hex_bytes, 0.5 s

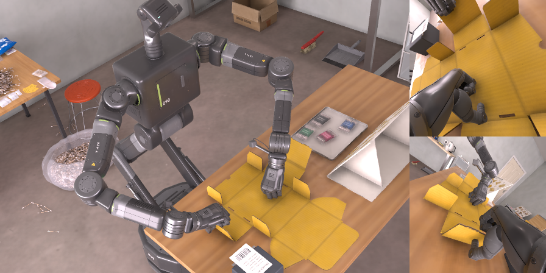R -93 1333 1045, 33 92 21, 77 -40 50, 10, tips 16 17 106, 20 42 63, 6 43 74, -10 40 66, -21 39 60. L 95 1388 1210, 14 96 22, 48 -26 84, 12, tips 16 -16 107, 21 -42 63, 6 -43 74, -10 -40 66, -21 -39 60. Base. Camera 1381, -8 66 74, 99 11 0

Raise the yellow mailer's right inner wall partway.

7BE7D773879A7F080BE5C8008008008008008008008008008008008008008008007DF7FC7C87FD8007FAE3B8008008008008008008008008008008008008008008008047FC7F8
